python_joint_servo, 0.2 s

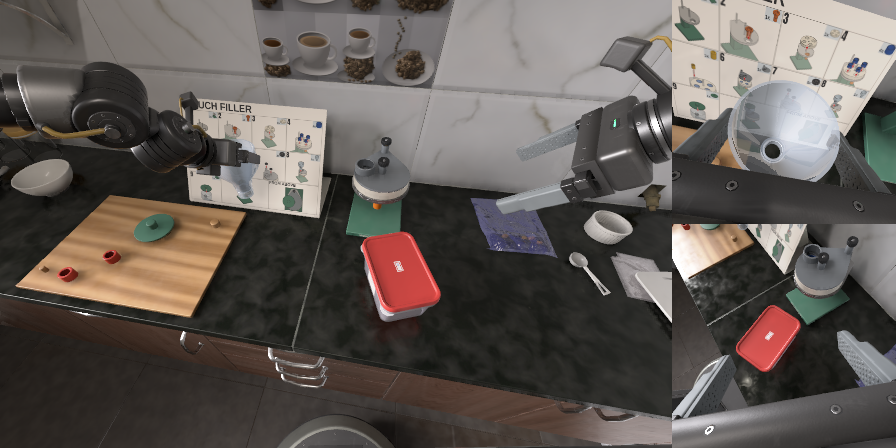R joints 111 67 -67 138 -74 19 -64, 428 -261 368, 41 49 -77, 83 -55 9, 110. L joints 112 38 -117 111 -46 -31 -34, 662 225 241, 75 -14 -65, -17 -99 1, 98. Torso joints 769. Base. Camera 129 -1 612, 66 -1 -75, -1 -100 0
right.servo_j([1.936, 1.170, -1.169, 2.407, -1.294, 0.332, -1.123])
right.gripper.move(0.110)
left.servo_j([1.958, 0.670, -2.040, 1.938, -0.802, -0.538, -0.594])
left.gripper.move(0.098)
torso.move(0.769)
base.move(0.000, 0.000, 0.000)

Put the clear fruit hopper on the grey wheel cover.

right.servo_j([1.935, 1.171, -1.169, 2.407, -1.294, 0.332, -1.124])
left.servo_j([1.986, 0.566, -1.984, 1.904, -0.844, -0.476, -0.563])
left.gripper.move(0.088)
